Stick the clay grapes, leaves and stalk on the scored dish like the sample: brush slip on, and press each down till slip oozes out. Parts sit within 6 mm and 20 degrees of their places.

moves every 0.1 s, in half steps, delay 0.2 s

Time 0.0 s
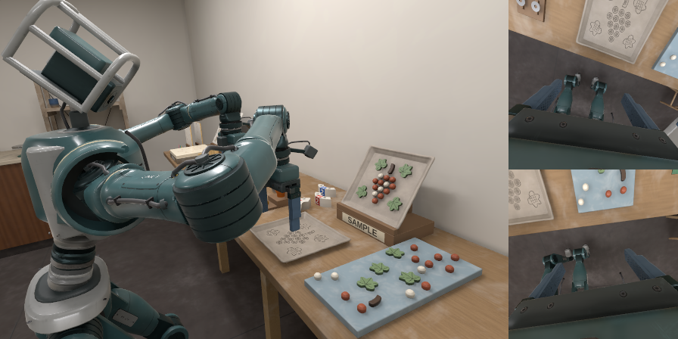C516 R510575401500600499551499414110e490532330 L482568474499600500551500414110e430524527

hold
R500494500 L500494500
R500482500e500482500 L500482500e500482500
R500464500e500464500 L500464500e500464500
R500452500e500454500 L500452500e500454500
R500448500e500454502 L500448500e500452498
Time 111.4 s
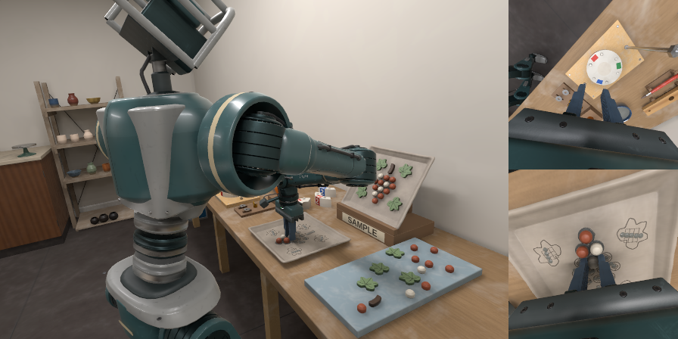C516 R523631482501600500458500591019e559553420 L461582591500600500552500585030e418528529

R500502500
R500502500500500502505
hold
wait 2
R500498498
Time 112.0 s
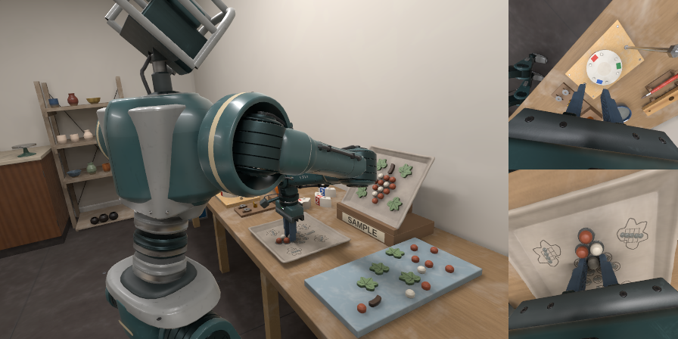C516 R523632482500600500458500591024e559554420 L461582591500600500552500585030e418528529

R500490498
R500480500e506482501
R500466500
R503456495500500498505
R511450468
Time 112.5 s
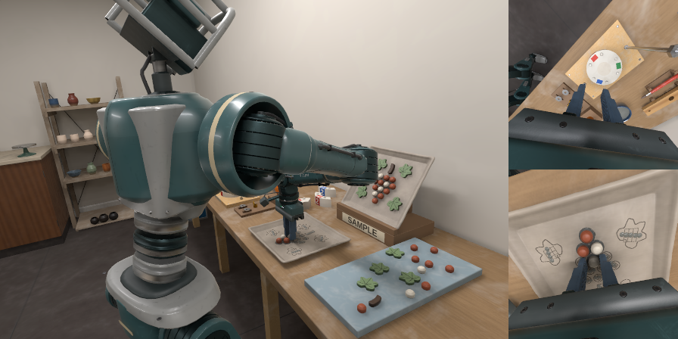C516 R523630482500600500458500591024e559552420 L461582591500600500552500585030e418528529

R523448435
R534458403
R539472386
R541484375
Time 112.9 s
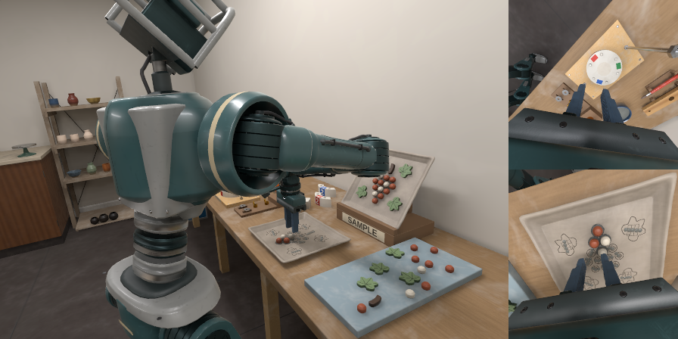C516 R525619475501600500458500591029e566546414 L461582591500600500552500585030e418528529

R541488373
R541492375e528476371
R541496375e517474363
R541498375e501478356
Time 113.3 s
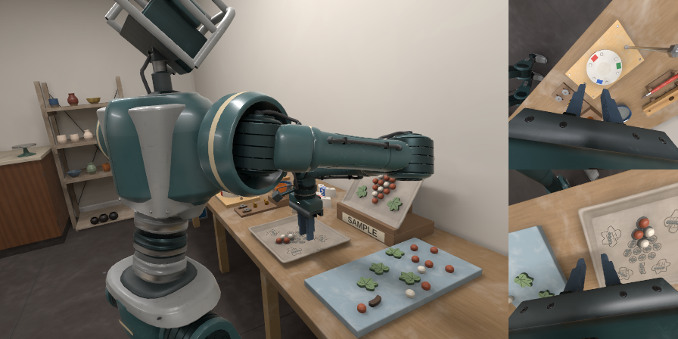C516 R535614446500600501459500591029e577540383 L461582591500600500552500585030e418528529

R541502373e484478352
R541504375e469472347
R541504377500500500500
R540508381
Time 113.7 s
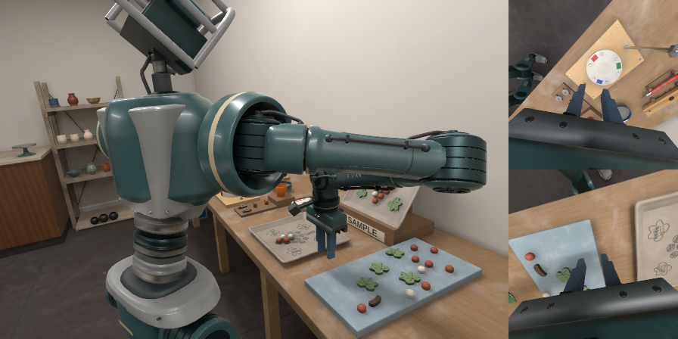C516 R542614422500600500458500591029e576537359 L461582591500600500552500585030e418528529

R537510388
R530512414
R519514446
R510520474
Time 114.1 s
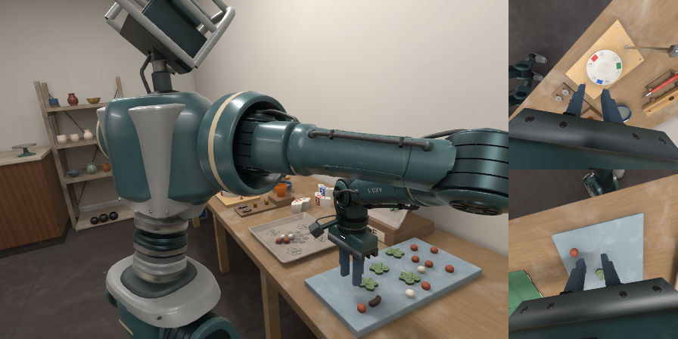C516 R551615397500600501458500591029e563530329 L461582591500600500552500585030e418528529

R505522491
R500522500
R500518500
R500510500
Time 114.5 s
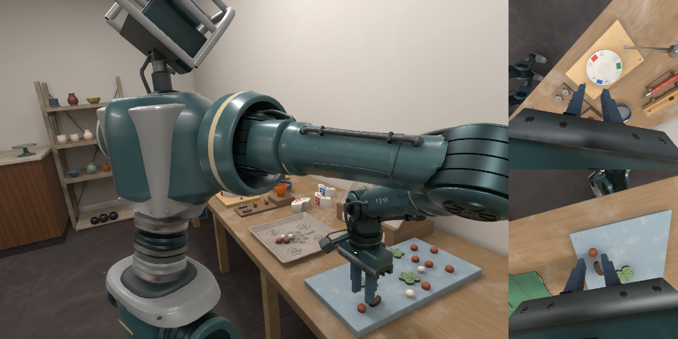C516 R553619389500600500458500591029e559528323 L461582591500600500552500585030e418528529

hold
hold
R500518500
R500532498500500500496
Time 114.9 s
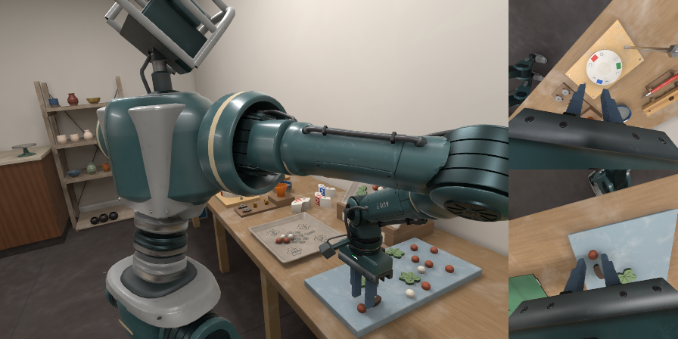C516 R553621389500600500458500591029e560529325 L461582591500600500552500585030e418528529

R498530498
R500518500
R500508500
R500504500
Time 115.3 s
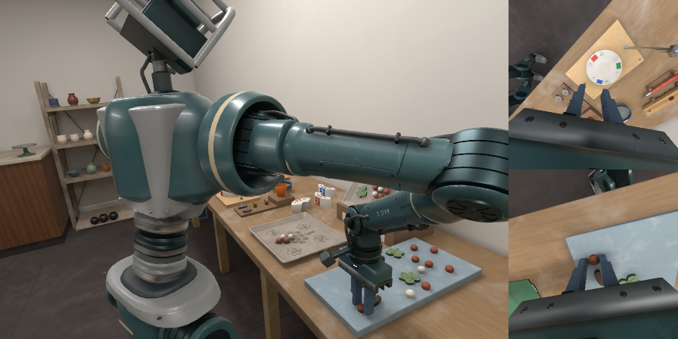C516 R553627389500600500458500591025e561530327 L461582591500600500552500585030e418528529

hold
hold
R500500500500500500492
hold
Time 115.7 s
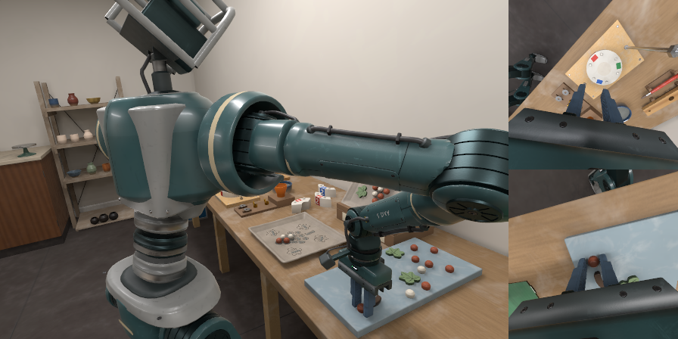C516 R553628389500600500458500591025e562530328 L461582591500600500552500585030e418528529

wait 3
R500500500500500500497
hold
hold
R500486500
R500470500
R500460500
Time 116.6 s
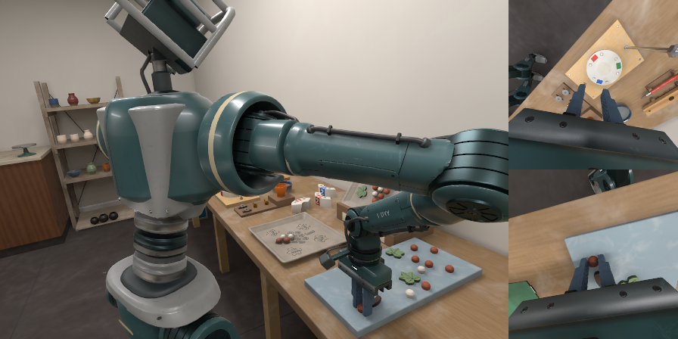C516 R553628389500600500458500591019e562530328 L461582591500600500552500585030e418528529

R499458506500498500500
R488462537500488500500
R478468571500478500500
R468478597500468500500
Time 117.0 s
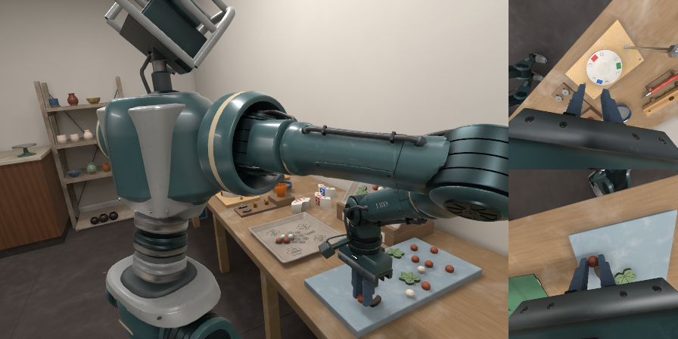C516 R553620389500600500458500591019e559528324 L461582591500600500552500585030e418528529

R462486610500462500500e569528626
R460492617500460500500
R462494616500462500500
R460496617500462502500
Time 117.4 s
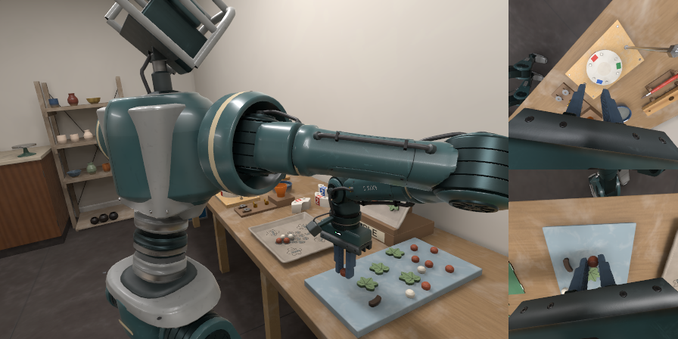C516 R547615408500600500439500579019e571534342 L461582591500600500552500585030e418528529

R459498615500460500500
R459500615502460500500e500510638
R462500616502462500500
R462502616500462500500
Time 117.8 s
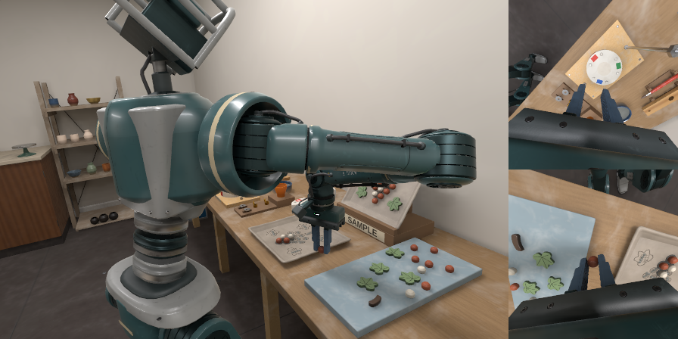C516 R538614433500600500419500558019e578538373 L461582591500600500552500585030e418528529

R460504617500460502500
R459508615502460502500
R461510614502462500500
R462516610502464500500
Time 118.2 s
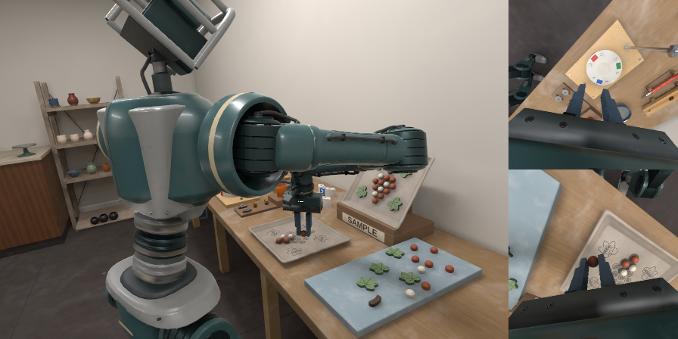C516 R530615458500600499405500533019e573540401 L461582591500600500552500585030e418528529

R467520599502466500500
R476524571502476500500
R487526543502486500500
R497526519502494500500
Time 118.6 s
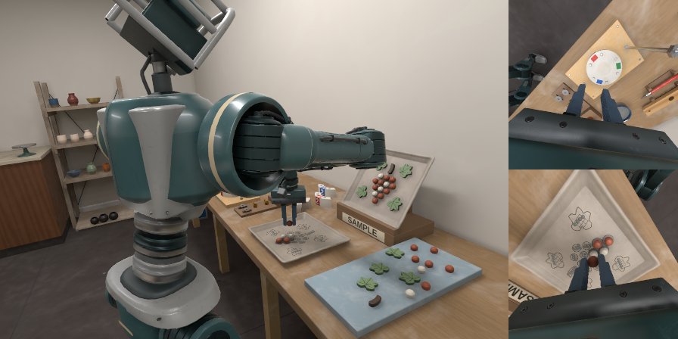C516 R522618482500600499400500506019e562543421 L461582591500600500552500585030e418528529

R501524506
R500522500
R500518500
R502512500
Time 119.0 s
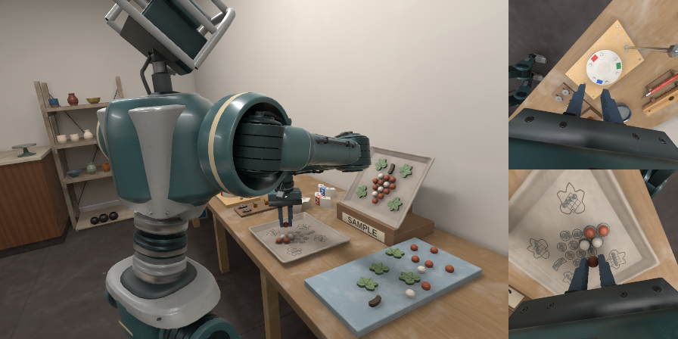C516 R520623488500600500400500499019e557546426 L461582591500600500552500585030e418528529

hold
hold
hold
R500518500
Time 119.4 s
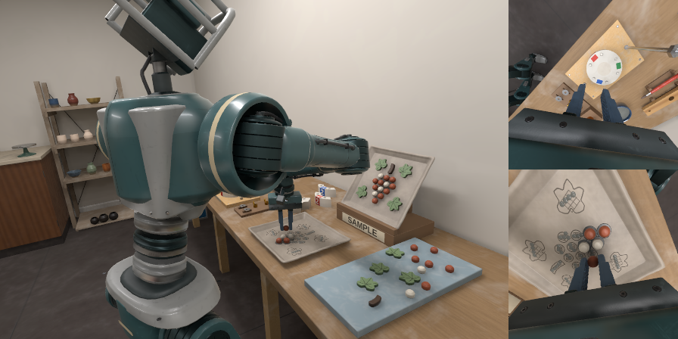C516 R521626488500600500400500499019e556548426 L461582591500600500552500585030e418528529

R502536500e492512501
R502536498
R500522500
R498512500
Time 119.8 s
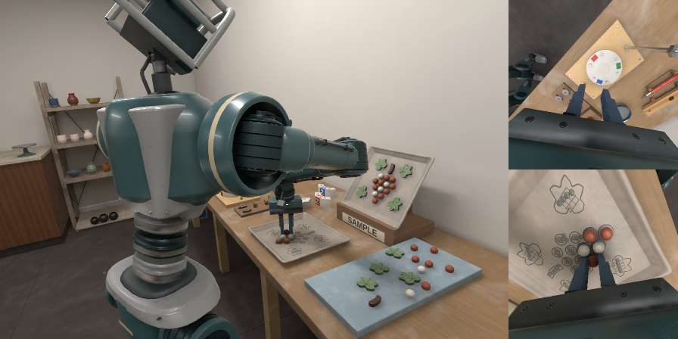C516 R521630487500600500400500499019e556549426 L461582591500600500552500585030e418528529

hold
R500508500
hold
hold
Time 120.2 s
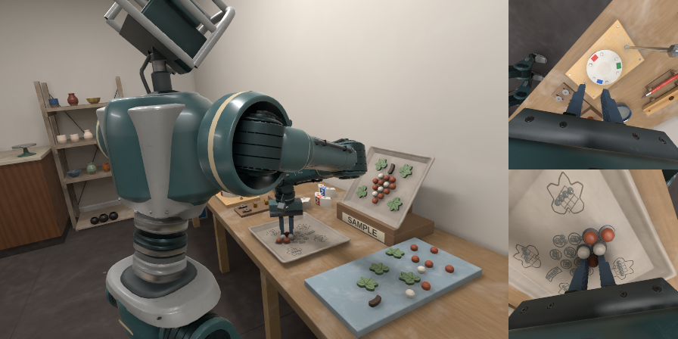C516 R521632487500600500400500499019e555550426 L461582591500600500552500585030e418528529

hold
hold
R500506500
R500504500
hold
R500502500500500500505
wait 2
R500490500
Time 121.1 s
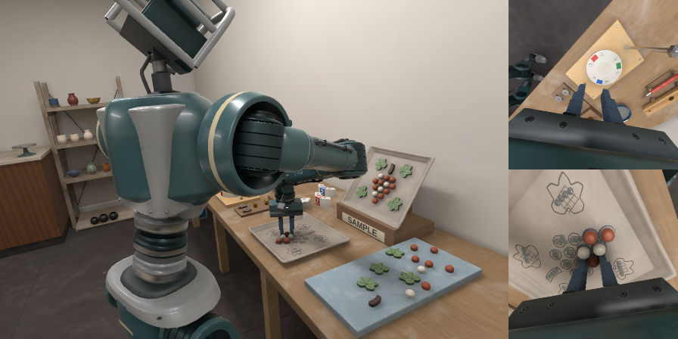C516 R521632487500600500400500499024e555550426 L461582591500600500552500585030e418528529

R500478500
R500464502
R501458494500500502505
R508454464500506502500
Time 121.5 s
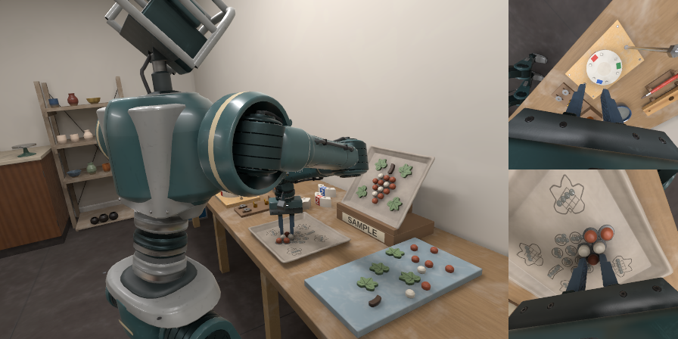C516 R521629487500600500400500499024e556549426 L461582591500600500552500585030e418528529

R518454428500512500500
R529462397500518500500
R536474384498522500500
R546482378498526500500
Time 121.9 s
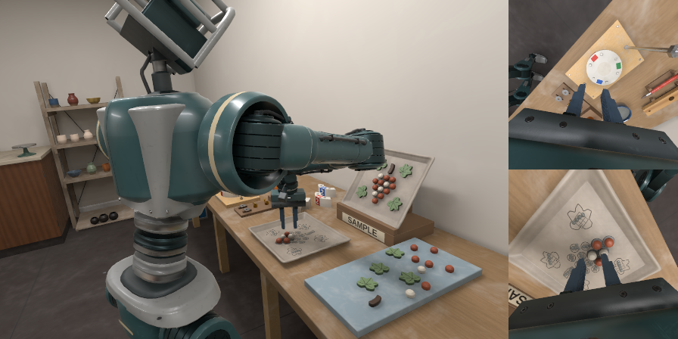C516 R523619477500600501400500505029e563544420 L461582591500600500552500585030e418528529

R554486381498528500500
R568490389498528500500e539478373
R580492399498530500500e526474372
R595494414498534500500e514478372
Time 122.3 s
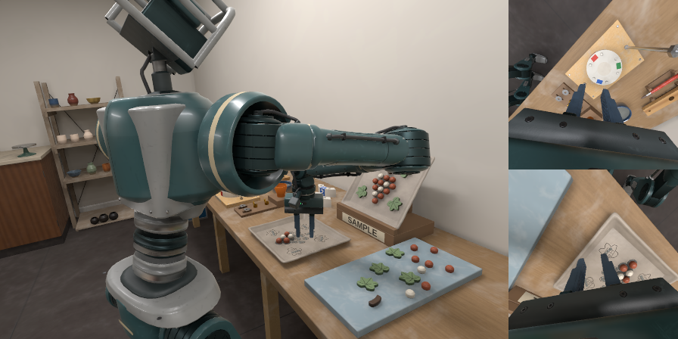C516 R534615452500600501403500524029e575540396 L461582591500600500552500585030e418528529

R607496428498536500500e502480386
R618500453500534500500e495486414
R625500474500534500500e494488442
R629502496500532500500
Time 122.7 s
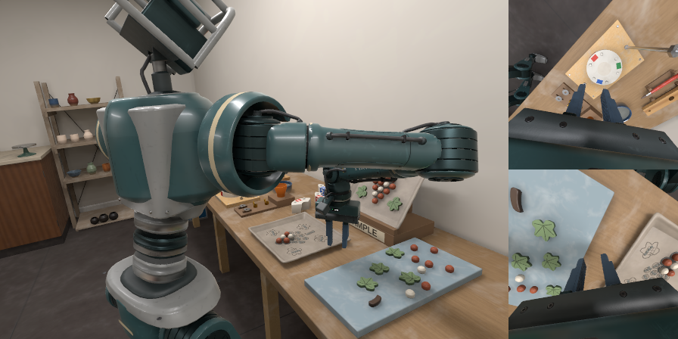C516 R554614434499600500412499548029e578535370 L461582591500600500552500585030e418528529

R630502514500530498500
R627504529498528498500
R623506541500526498500
R616506549500524498500
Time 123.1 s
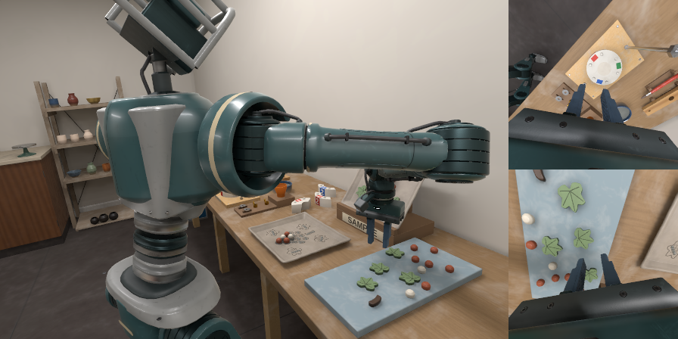C516 R582614434500600500426499567029e577533363 L461582591500600500552500585030e418528529

R606508550500522498500
R579510543500514500500
R550514532502508498500
R523518516502504498500
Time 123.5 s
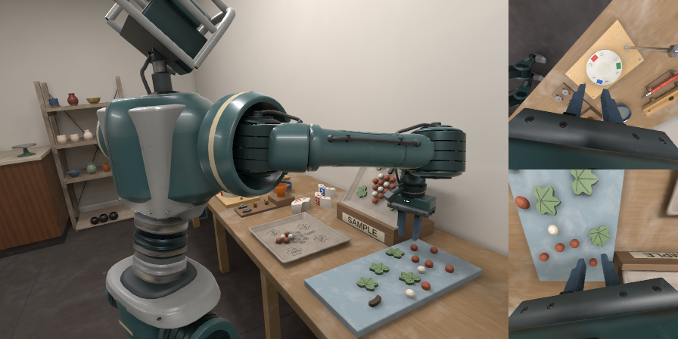C516 R606616443499600500438500579029e578536376 L461582591500600500552500585030e418528529

R507522505
R500520502
R500518502
R498512500
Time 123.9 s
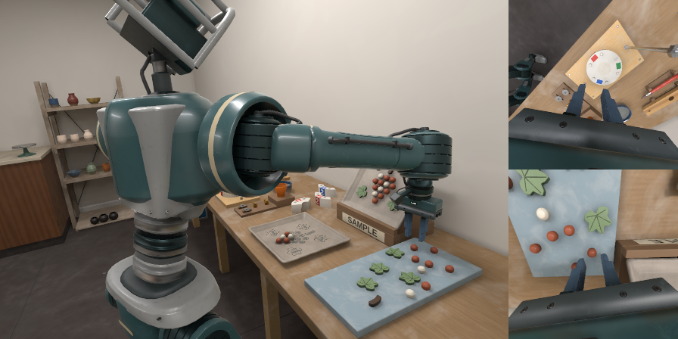C516 R611620446500600501440499580029e577539384 L461582591500600500552500585030e418528529

hold
R500500500
hold
R500502500
R500516498
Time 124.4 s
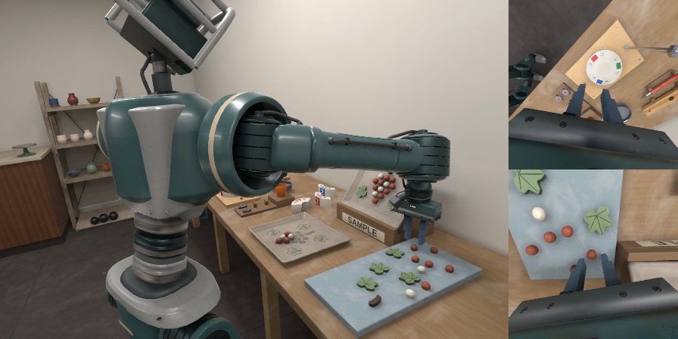C516 R611622446500600501440500580029e577540384 L461582591500600500552500585030e418528529

R499530494500500500496
R499530494
R500520498
hold
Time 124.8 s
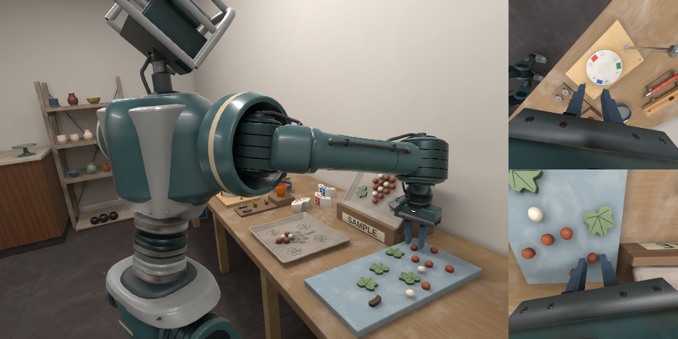C516 R610626446500600500440500580025e577542385 L461582591500600500552500585030e418528529

R500502500
R500502500500500500492
hold
R500500500
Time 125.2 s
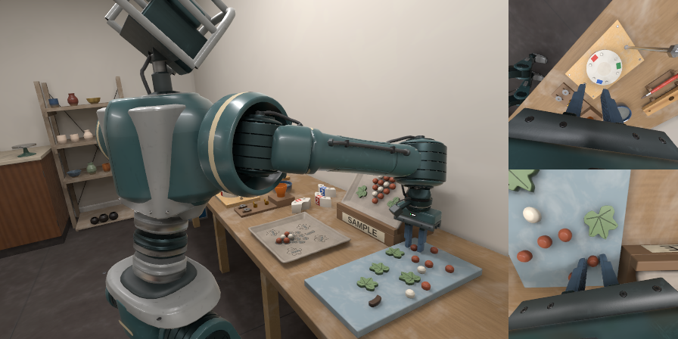C516 R610627446500600501440500580020e576543385 L461582591500600500552500585030e418528529

Re500492502
R500500500500500500497
hold
hold
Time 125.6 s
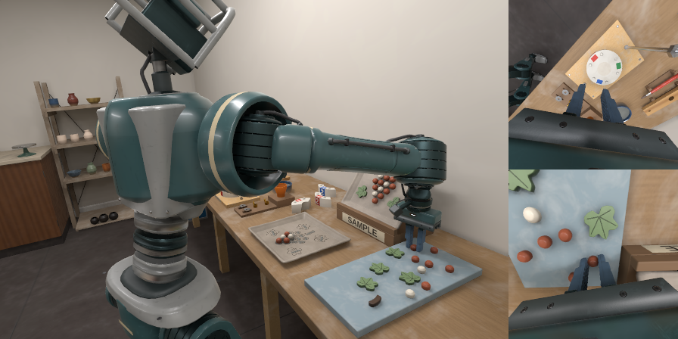C516 R610627446500600500440500580019e576543386 L461582591500600500552500585030e418528529

R500486500
R500472500
R500460500
R496454501498502500500
R473444509498512500500
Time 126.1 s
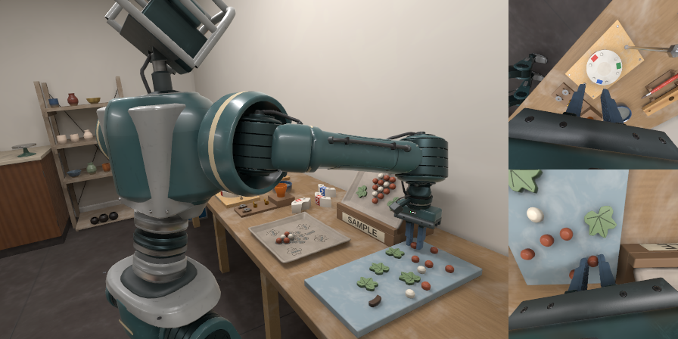C516 R610625446500600501440500580019e577541385 L461582591500600500552500585030e418528529

R443438520500524500500
R412448530500538500500
R391462537500546502500
R381476541498550502500
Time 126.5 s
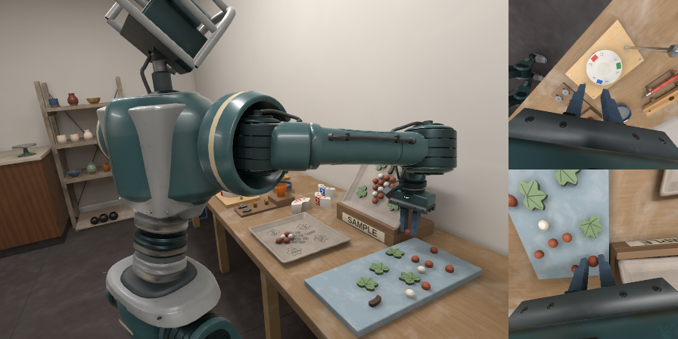C516 R604613448500600500448500585019e578535381 L461582591500600500552500585030e418528529

R377484542498552502500
R377492542500554502500e495496543
R376498544500554502500e493500550
R377504542498554502500e487504565
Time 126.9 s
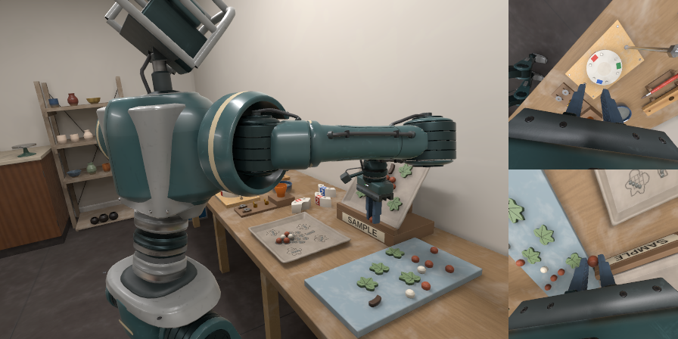C516 R580607456500600500481500598019e578533384 L461582591500600500552500585030e418528529

R377510542498554500500
R377516542500554500500
R381524541500552502500
R389538538500548502500
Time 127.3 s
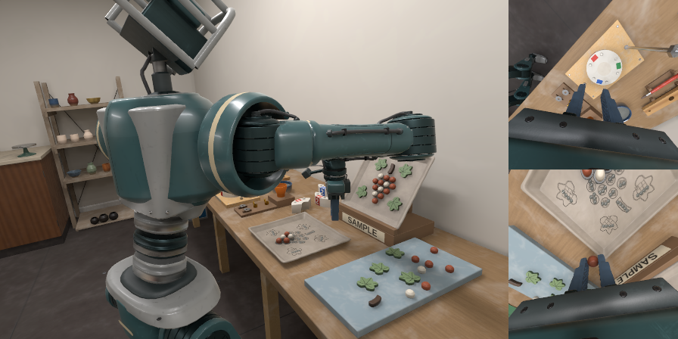C516 R554608466501600500520500598019e575533397 L461582591500600500552500585030e418528529

R404548533500542500500
R437550521500528500500
R470544511500514502500
R490534504500506502500
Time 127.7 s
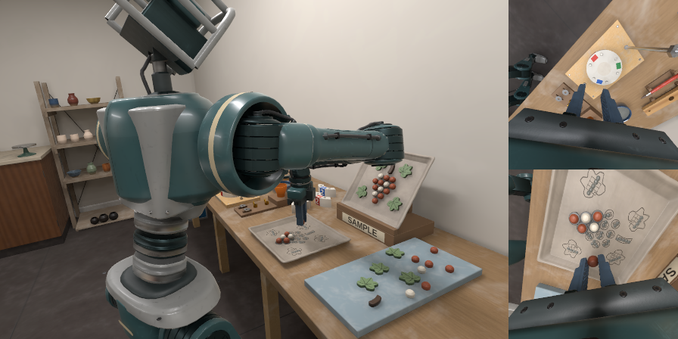C516 R530615474501600500552500585019e568540413 L461582591500600500552500585030e418528529

R498526500
R500522500
R500518500
R500510500
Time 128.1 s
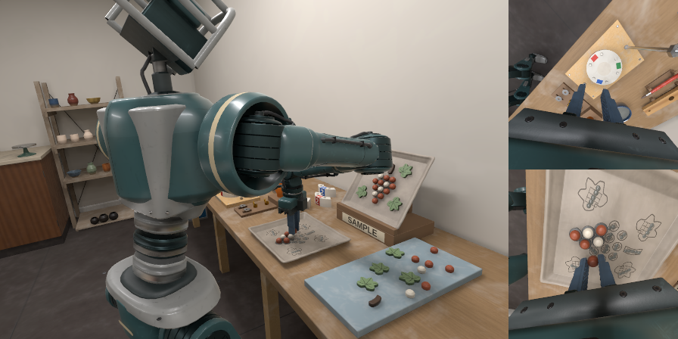C516 R526623475500600500558500581019e565545416 L461582591500600500552500585030e418528529

hold
hold
R500518502
R498536502
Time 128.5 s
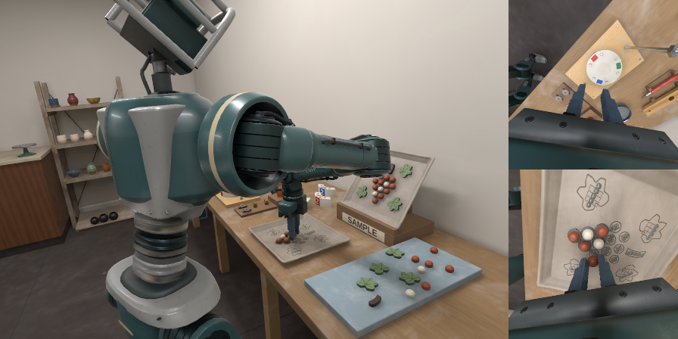C516 R526625476500600500558500582019e564547416 L461582591500600500552500585030e418528529

R498536500
R498524500
R500512500
hold
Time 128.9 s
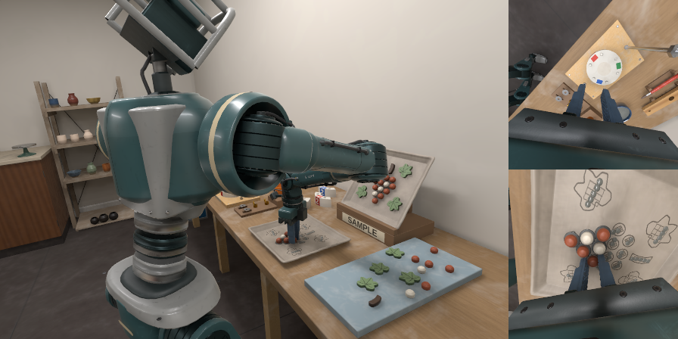C516 R526631476500600500558500582019e563550416 L461582591500600500552500585030e418528529

hold
R500510500
hold
hold
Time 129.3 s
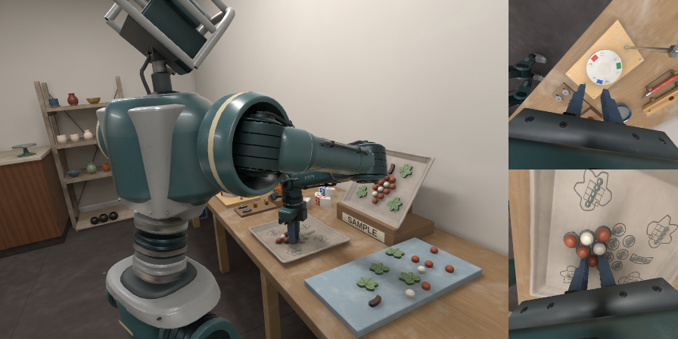C516 R526631476500600500558500582019e563550416 L461582591500600500552500585030e418528529

hold
R500506500
R500504500
hold
R500502500500500500505
hold
R500500500
R500490500
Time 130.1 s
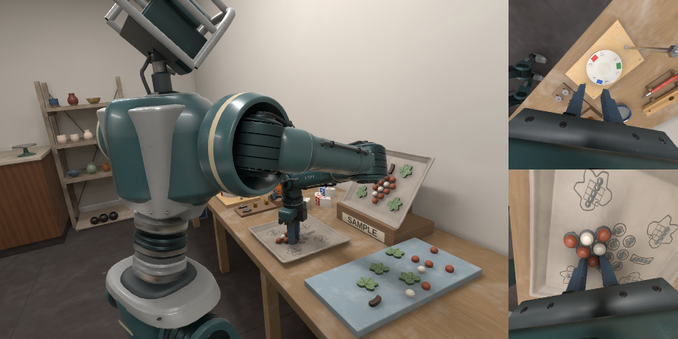C516 R526632476500600500558500582024e563550416 L461582591500600500552500585030e418528529

R500478500e505480503
R500466500e508474501
R506458497500500500505
R528450485500498500500
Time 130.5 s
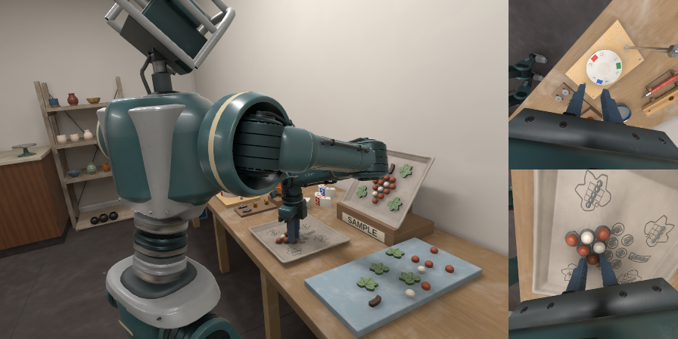C516 R526629476500600500558500582024e563549417 L461582591500600500552500585030e418528529

R555448468500494500500
R581458455500490500500
R600470444500488500500
R607482439500488500500
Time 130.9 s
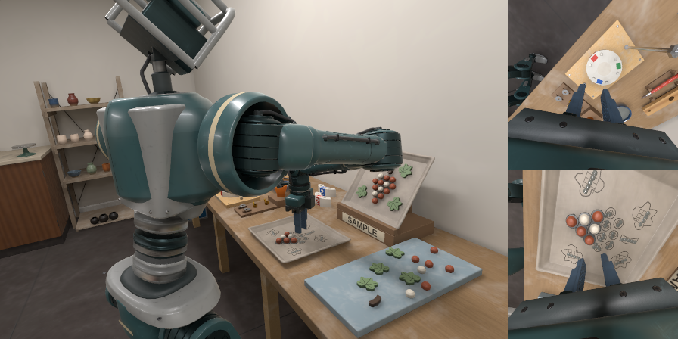C516 R534618471500600500555500583029e568542411 L461582591500600500552500585030e418528529

R609488440500488500500
R607492441500488500500e520478419
R607494441500488500500
R609498438500488498500
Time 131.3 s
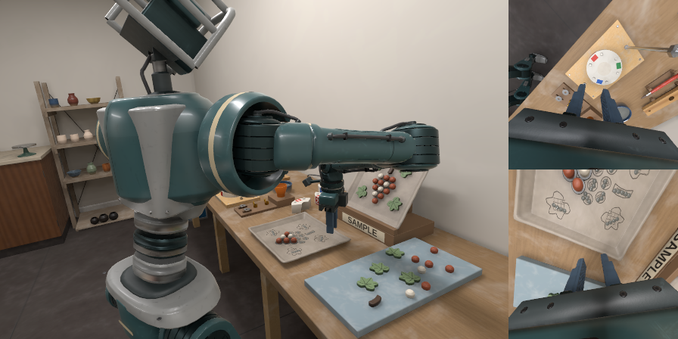C516 R556614458500600501548500588029e576537392 L461582591500600500552500585030e418528529

R611500438500488498500
R609502440500488500500
R607504441500488500500
R604508443500488498500
